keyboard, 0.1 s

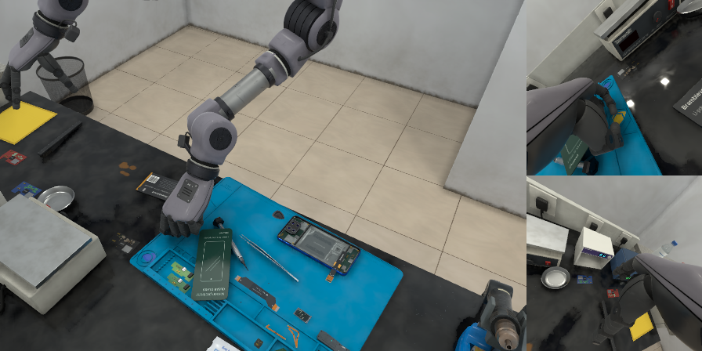R -473 495 757, -1 100 1, -90 -1 -44, 96, tips 15 -12 123, 26 105 124, 5 106 125, -16 106 122, -40 102 103. L -168 694 547, 0 100 0, 58 0 82, 5, tips 16 -31 108, 22 -59 109, 5 -44 72, -11 -40 63, -27 -37 57. Base. Camera 694, 0 70 71, 100 0 0

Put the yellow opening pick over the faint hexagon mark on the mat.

L> x1 thumb 0 -2 0
